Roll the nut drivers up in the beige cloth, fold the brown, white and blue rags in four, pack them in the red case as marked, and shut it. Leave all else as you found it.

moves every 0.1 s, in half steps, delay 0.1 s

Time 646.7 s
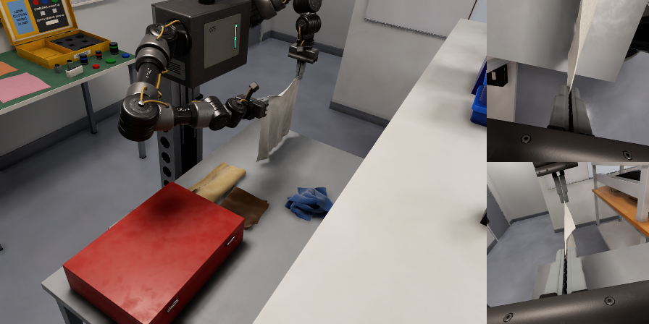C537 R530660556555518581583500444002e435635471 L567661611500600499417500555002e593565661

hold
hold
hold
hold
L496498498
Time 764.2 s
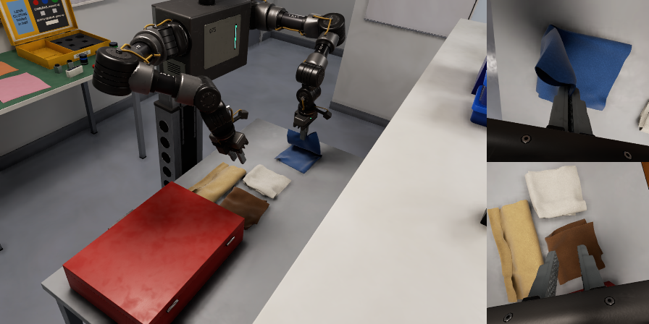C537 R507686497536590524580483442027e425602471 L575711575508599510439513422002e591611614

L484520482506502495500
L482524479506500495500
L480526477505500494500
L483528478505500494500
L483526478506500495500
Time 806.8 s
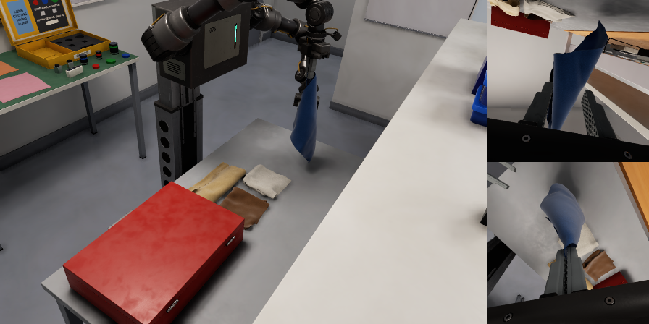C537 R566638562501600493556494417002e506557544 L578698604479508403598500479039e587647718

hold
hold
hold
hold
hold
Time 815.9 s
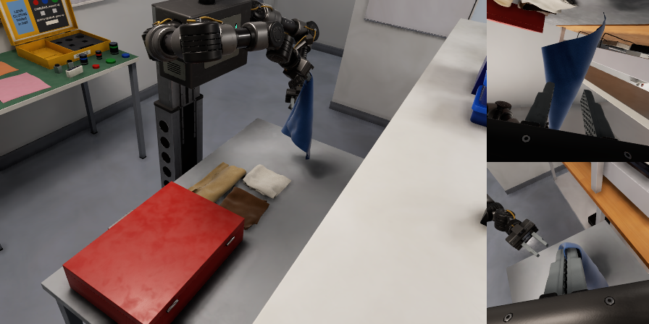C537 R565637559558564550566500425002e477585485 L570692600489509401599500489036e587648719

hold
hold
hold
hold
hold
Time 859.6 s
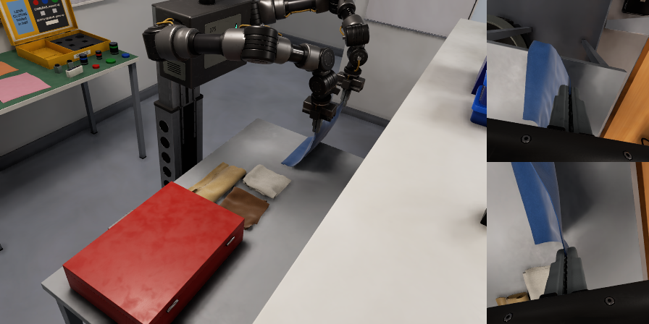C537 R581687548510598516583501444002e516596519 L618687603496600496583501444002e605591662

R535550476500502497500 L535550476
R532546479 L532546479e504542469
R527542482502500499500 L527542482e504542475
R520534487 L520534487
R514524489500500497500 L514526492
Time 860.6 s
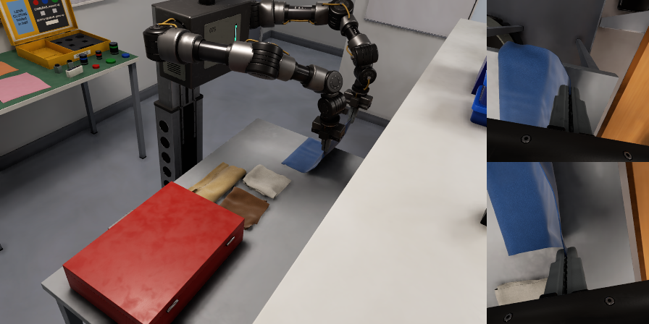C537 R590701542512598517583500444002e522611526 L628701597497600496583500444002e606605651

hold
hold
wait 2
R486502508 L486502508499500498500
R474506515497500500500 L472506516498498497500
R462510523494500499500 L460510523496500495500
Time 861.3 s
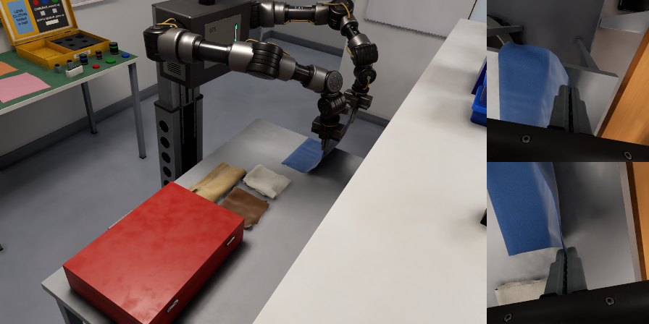C537 R589701542512598517583500444002e522611525 L627701598497600495583500444002e606604652

R456512528494502499500e486490471 L455512526496500495500
R454514529496502498500e486492475 L456514528496500495500
R458516527496500498500 L458518527498500497500
R462520523496500498500 L462520523498500497500
R467522520498500497500 L468522521498500497500
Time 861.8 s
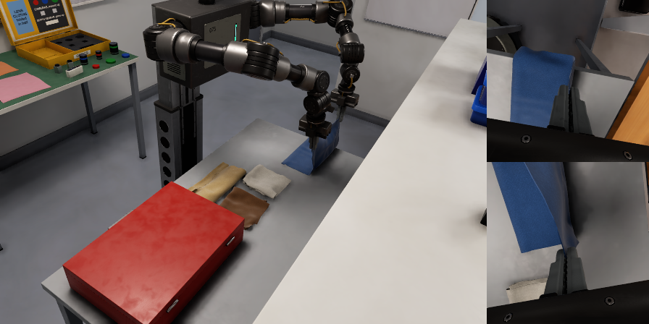C537 R579705549514598512582496444002e518609518 L616705604501600493583495445002e607606662

R470524520498500497500 L472524519498500497500
R472526519498500497500 L472526519498500497500
R472530519498502497500 L472528519499500496500
R473530518496502495500 L473530518496500495500
R476530515496500495500 L476532515496500495500e500516507
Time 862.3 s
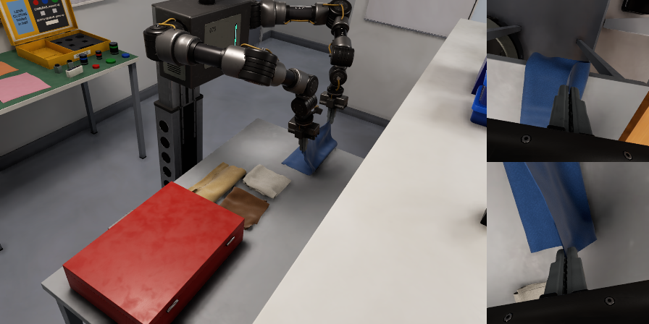C537 R572710553516598510582492444002e517612515 L609710609504599491583491445002e608610668

R478530514498500497500 L478532514496500495500e501516504
R478532514498500497500 L480530513e500518507
R478532514498500494500 L481532514498500497500
R479536516 L481534514496500495500
R482534513498500497500 L481534512496500495500
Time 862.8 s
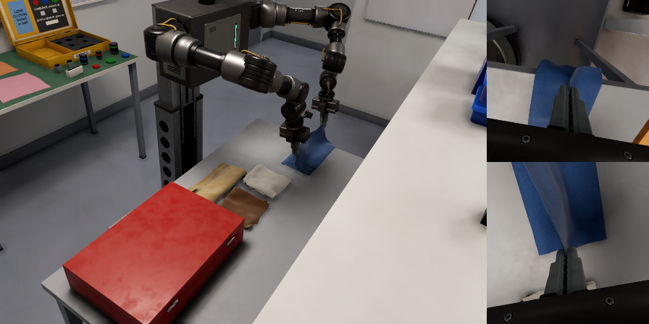C537 R566719558520598507582487443002e516618515 L603719613508599488583487445002e608615670

R484532509496502495500 L486532511496500495500
R488528507e503518508 L489528508
R491524504498500497500 L492524506
R492522506 L492522503499500498500e498524504
R494520505500500500500 L496520501e498526507
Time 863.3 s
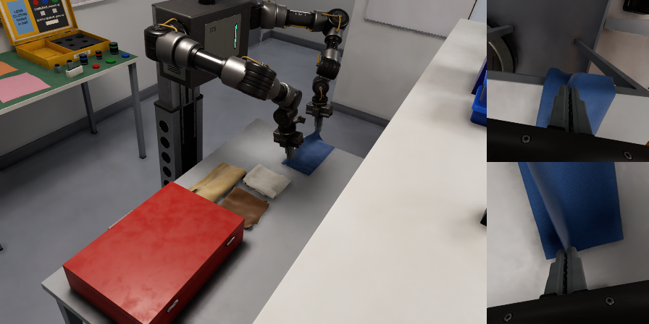C537 R562727560523597505581483443002e517623516 L600727615511598486582483446002e608621672

R494518502 L497518502e497526510
R496514501 L498514501
R498512501 L498510501
hold
hold
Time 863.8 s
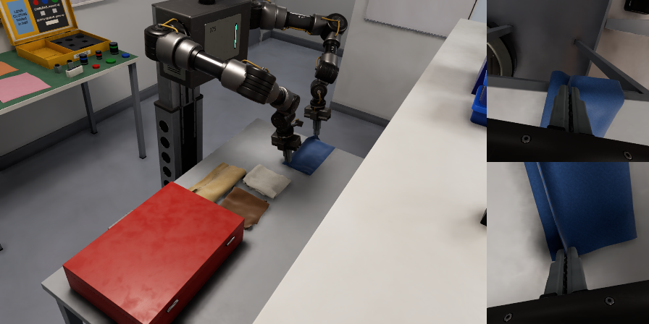C537 R561731561523597505581484443002e517627516 L599731616512598486582482446002e607626673

hold
L498500501
hold
hold
hold
R499500498500500500510 L500500500500500500510
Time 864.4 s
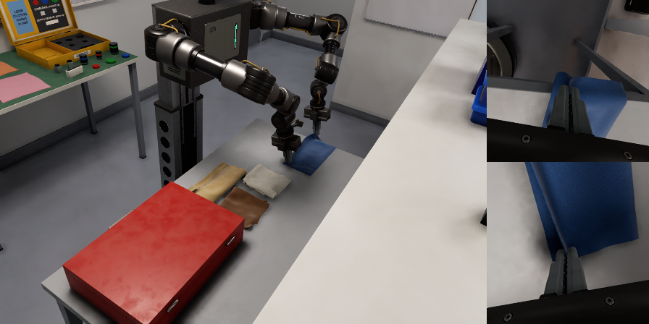C537 R561732561523597505581484443002e517627516 L599731616512598486582482446002e607626673

R497498500500500500516 L500500500500500500516
hold
R500498500499500498523 L497498500500500500510
R500498500
R498496501500500500509 L500496500501500502509
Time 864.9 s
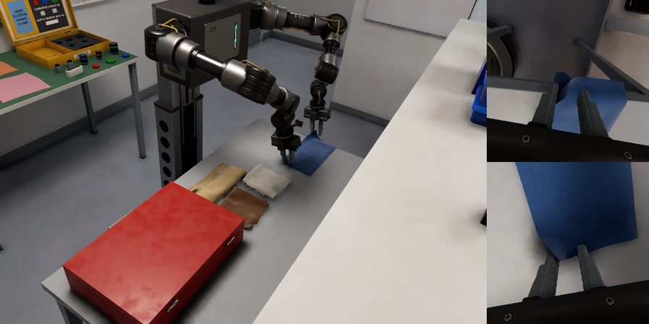C537 R561731561524597505581483443027e517627516 L599731616512598486582482446027e607626673

R498494501500500500500
R497494500 L498494501
R497486500502500499500 L497486502
R494474499 L498472504497502500500
R492462499503500498500 L499458506496502501500
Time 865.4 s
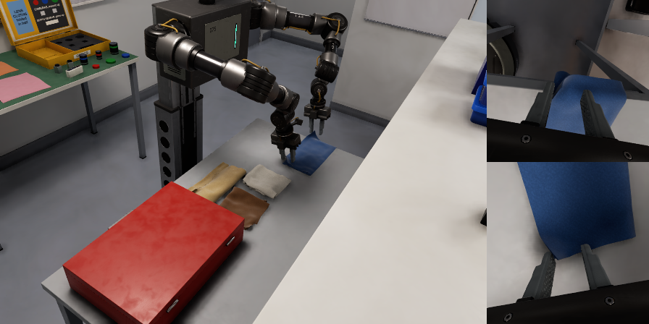C537 R560729561524597505581483443036e516626516 L598729616511598486582483446036e608625673

R490452500 L499450508495502504500
R490448497503500498500e491456482 L499454508495500504500
R489454496 L500466507497500502500
R493472498 L501480504
hold
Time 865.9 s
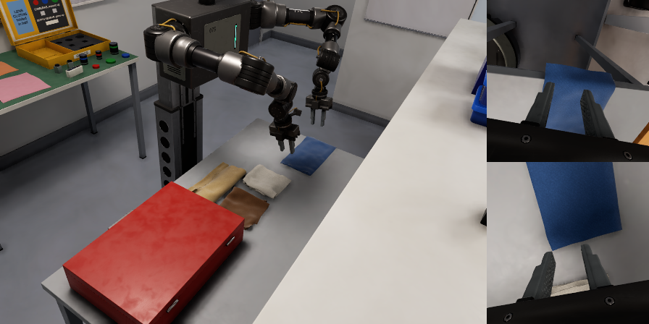C537 R558718560526596507580483443036e514617511 L598719618509598482582482446036e607619681

L500500500
hold
hold
hold
R494488495502498499500 L501498502494510502503
R489476488502498496500 L505496504488520501500
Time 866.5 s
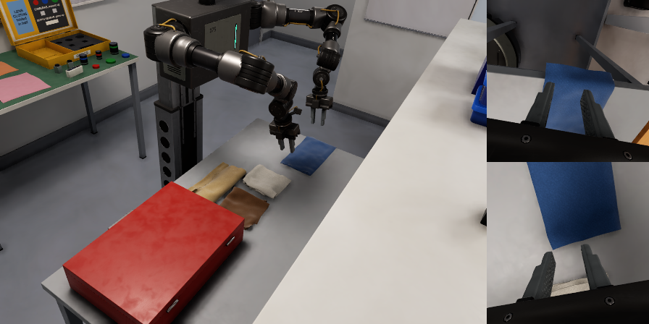C537 R558717560526596507580483443036e514616511 L598719618509598482582483445036e607619681

R485468484504500495500 L508496507486524501500
R481470484 L508496507487524502505
R478472481503500498500 L508496507487524502500
R479474476503500498497 L509496506486524501500
R477474472505500496500 L510496507486524501500e488498537
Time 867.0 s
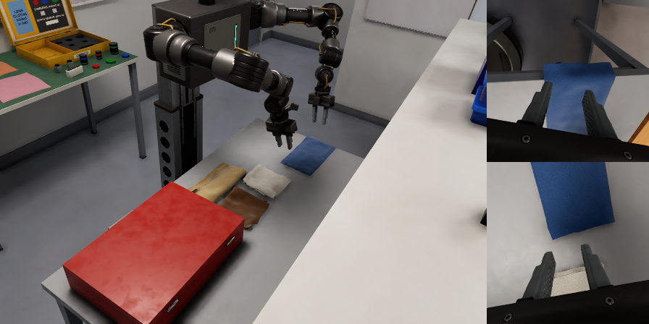C537 R554710557529595510580482443036e509611504 L600718620503596471570478433041e605620693

R474474472 L513496508487524502500
R473476468502500496500 L513496508487524502500
R472478466502498496500 L512498509486524501503
R471478464503498498500 L513498508486524501500
R470478463503500498500e450480460 L513498508486524501500
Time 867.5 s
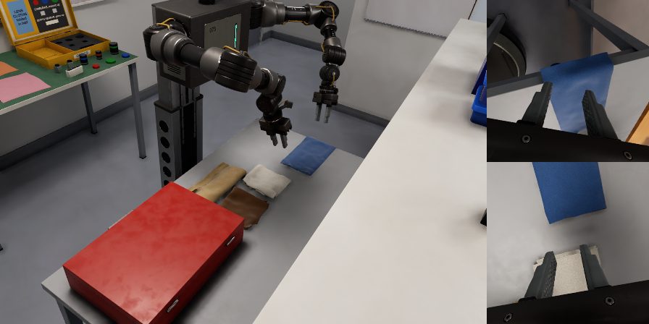C537 R548704549532594512580481443033e499607494 L603717621494591460555470422043e602620702

R470480463503500498500e450482463 L512496506487524502500
R470482463503500498497e448486464 L510496507488524501500
R470482463503500498497 L512498506488524501500
R470482463502500496500 L511498504486524501500
R471484464502500496500 L508498504486524501503
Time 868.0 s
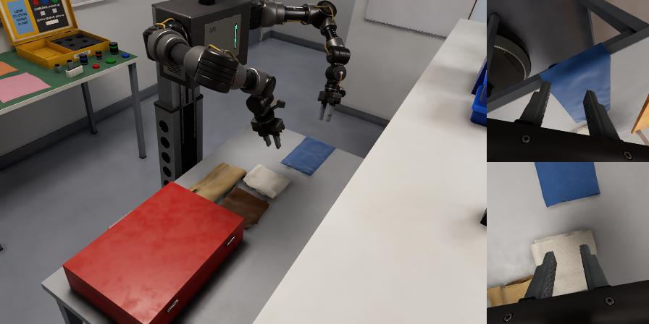C537 R541699540534593515579480442033e486604485 L606716623484587453539462416044e600621705

R471484464503500498500 L508498504486524501500
R472484463503500498500 L508500501484522499500
R471484462 L510504500482518496500
R467486460502500499500 L509508498481516494500
R465486456502500499497e432490476 L510510500478516494500
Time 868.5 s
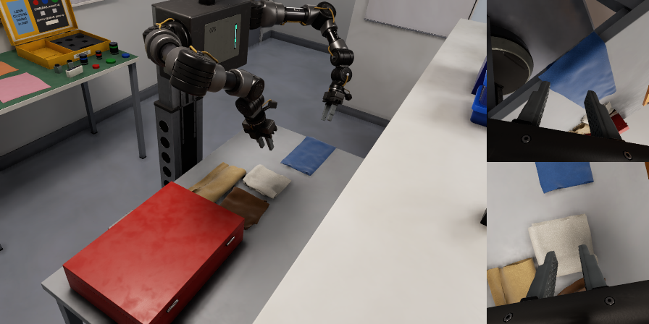C537 R533695530537592517579479442030e471603477 L609716624474579445520449416047e600623706

R464486455500500497500e429490478 L509514498478518494500
R464486452500500497500e430494483 L509518498478518494503
R464486452e424498482 L510522497480516493500
R463486450502500499500e425500486 L512524499480516493504
R464486452502500499500e423500488 L509524498478518494500
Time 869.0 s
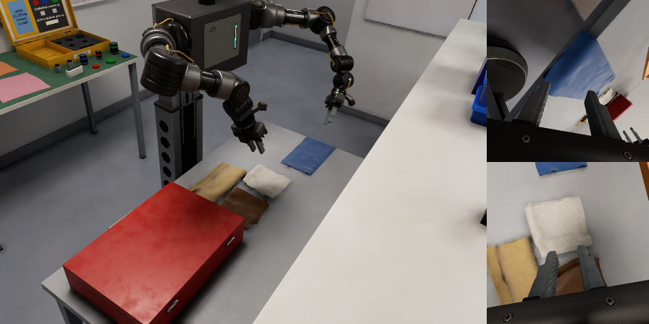C537 R523691518538591518578478442027e453601472 L611720623468570436505433426050e600628705

R464488452502500499497e430502493 L509526498478518494500
R465490454502500499500e428502494 L509526498480516493500
R466490455500500497496e437502500 L508526497481516494503
R470490460500500497500 L506524498479516496500
R472492463 L506522498478516494500
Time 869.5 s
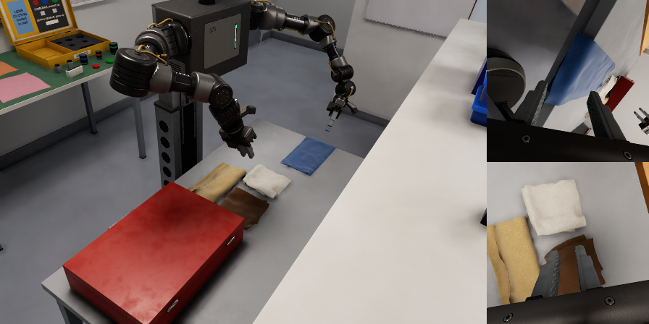C537 R514688506540590519578477442022e434602470 L614727623461559429491421439054e600636700

R475494466502500499500 L504520499480516493500
R478494471 L503516498480518493500
R483494478502500499500 L502512496478518494500
R488496481500500497497 L502510499481516494503
L500506500488510497500
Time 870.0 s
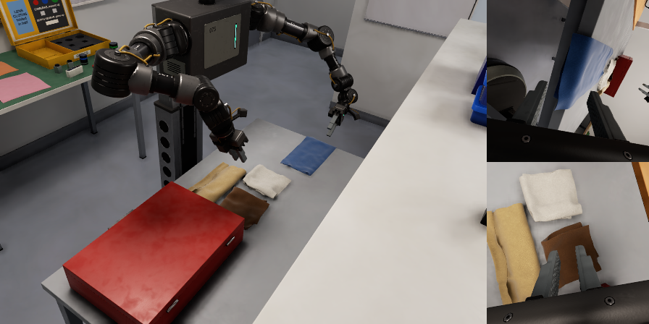C537 R508686498541589520578477441022e423603471 L615732622453547426478412458054e600647693

L500502500
hold
hold
hold
hold
L495508494490500507500
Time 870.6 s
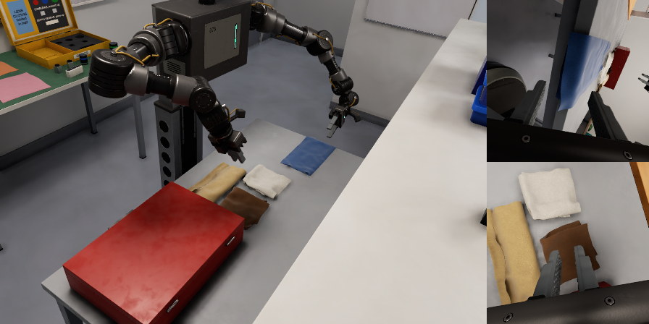C537 R508686497542588520578476442019e421604471 L615732622450544426475410464057e599650691

L490516487481500514500
R500500500 L486524481476500518500
L486524478475498516500
L483522478475498516500
L480516477478500517500
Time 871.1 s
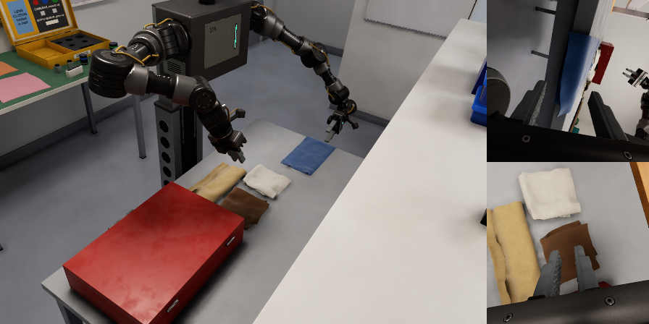C537 R508686497542588520578476442019e421604471 L613736619446527420485404477057e593665684

L478508474484500512500
L477502470
L479500468497500502500
L480500470497500502500
L482500473
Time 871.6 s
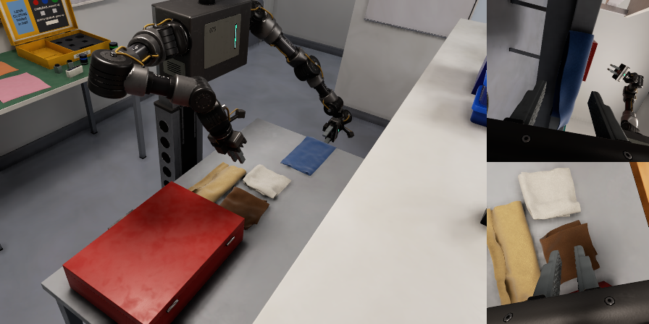C537 R508686497542588520578476442019e421604471 L608738612445513418493401489057e587676675

L487498480498500501500
L494492489
L498488497
L501482502
L501480502500498500496
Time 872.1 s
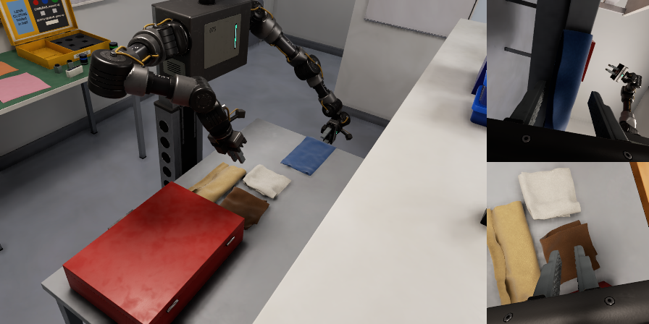C537 R508686497542588520578476442019e421604471 L605738608444511418495401490057e587675676

L501484502
L502488506500500500497
L502490506
L505492506500500500496
L504494505
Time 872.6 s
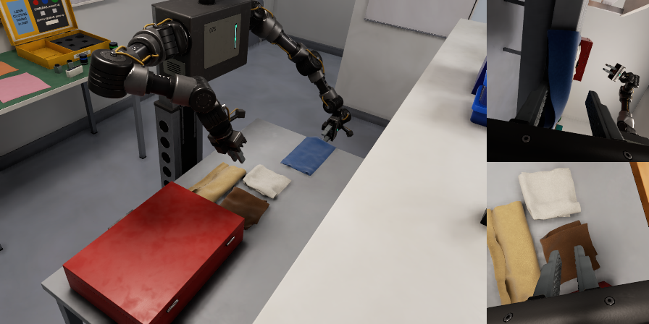C537 R508686497542588520578476442019e421604471 L605733609445511417494401491050e589671681

L504494505503500498496
L501494504
L502492503503500498496
L500496500505500496500
L499496498505500496496
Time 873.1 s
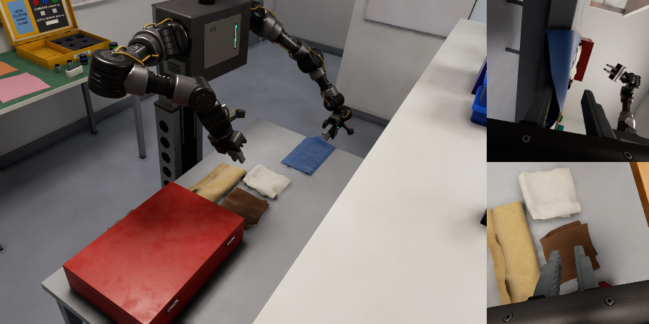C537 R508686497542588520578476442019e421604471 L606732610445513418493401489038e591669684

L498498497505500496500
hold
L499500498
hold
hold
L498500497502500499496
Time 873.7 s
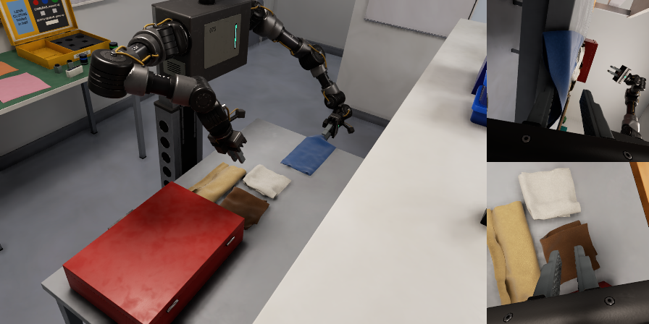C537 R508686497542588520578476442019e421604471 L606732609445517418491401486034e592666685

L496502495503502498492
L496502495503502498500
L496502495503500498488
L496504498503500498500
L497504500503500498495
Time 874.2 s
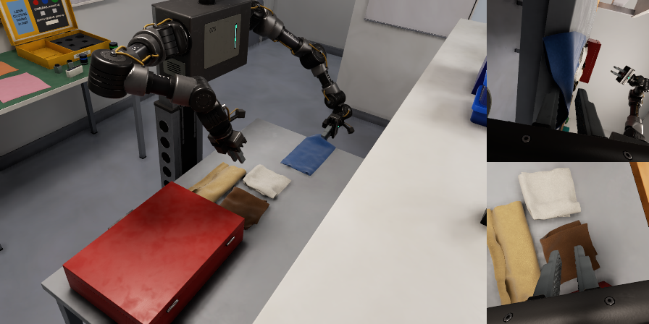C537 R508686497542588520578476442019e421604471 L605732608445520419489402483021e593664685

L500504500
L500506500502500499493
L500508500502500499500
L501508502503500498497
L501506502
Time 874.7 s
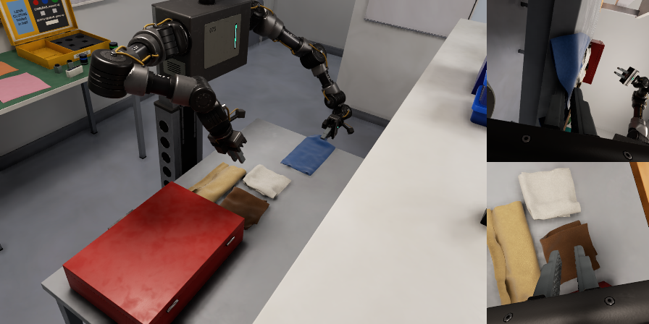C537 R508686497542588520578476442019e421604471 L605734608446522419488403481004e593664685

L501506502502500499495
L500506500502500499500
L501504502
L500502500502500499500
hold
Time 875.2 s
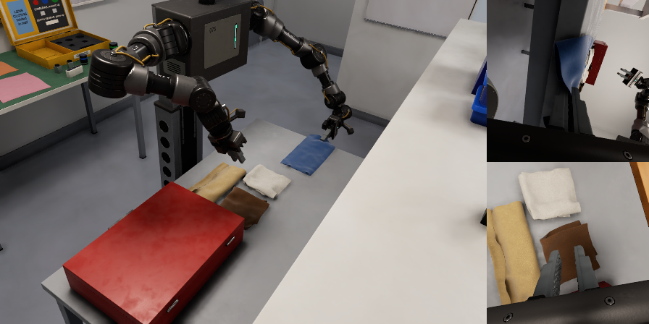C537 R508686497542588520578476442019e421604471 L605735608446524420487403480003e593664684

hold
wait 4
L499492498506502495500
L498484497513502490500
L496476495516500488500
L495472494516500488500
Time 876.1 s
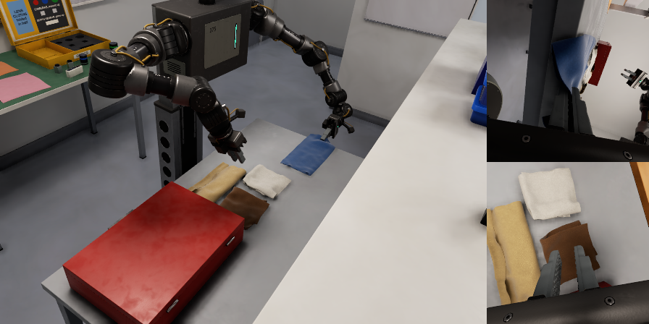C537 R508686497542588520578476442019e421604471 L605734608446529421483404476003e596660686

L494468492517500490500
L493466490517500490500
L492466489517500490500
L490466487516502488500
L489468486518502487500
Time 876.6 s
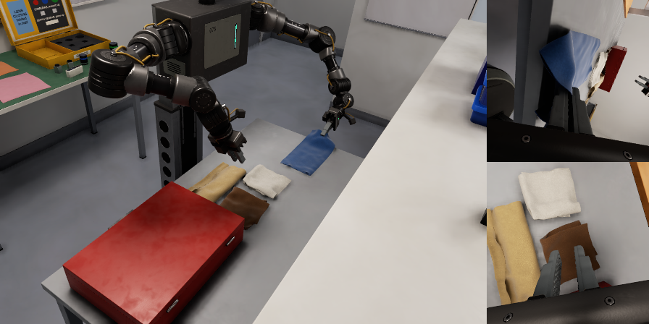C537 R508686497542588520578476442019e421604471 L603726606450546426475411462003e601644690

L488468484524500485500
L487468480525500484500e516436485
L485466476525500484500
L482468476525502484500
L482470476525500484500
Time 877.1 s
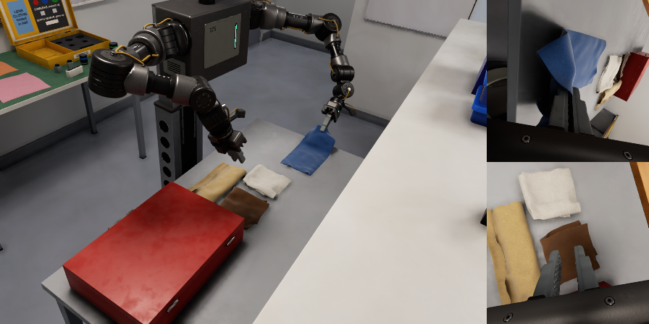C537 R508686497542588520578476442019e421603471 L600718601458565437463424447003e605629688

L482474473525500484500
L484478475525500484500
L484482475524502485500
L483484478522500486500
L483486478522500486500
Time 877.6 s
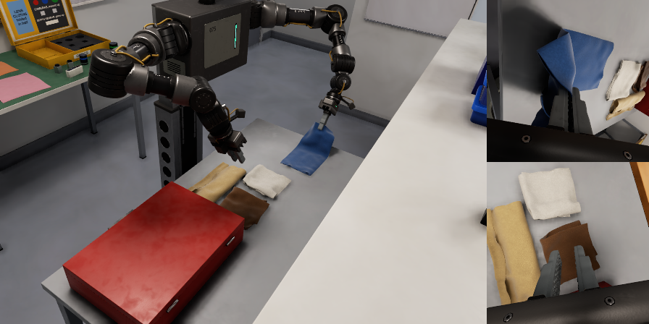C537 R508686497542588520578476442019e421603471 L596712595467581451455441433003e608618679

L484488479522500486500
L485488476522500486500e499460426
L485488476521500484500e495464424
L485490476522500483500e492466419
L482492476522500486500
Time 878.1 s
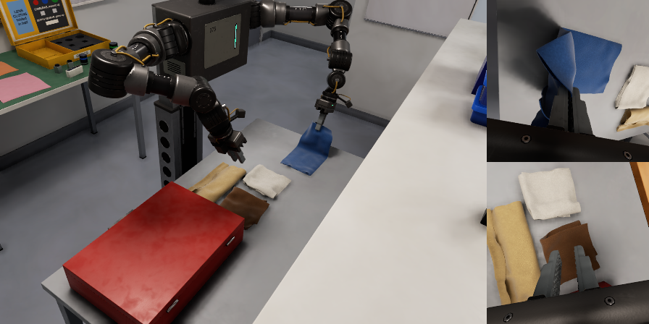C537 R508686497542589520578476442019e421604471 L592708589479593469448463423003e608609663

L482494476522500486500
L482498476522500486500
L482500473520502487500
L481504472520500487500
L480506473518500487500
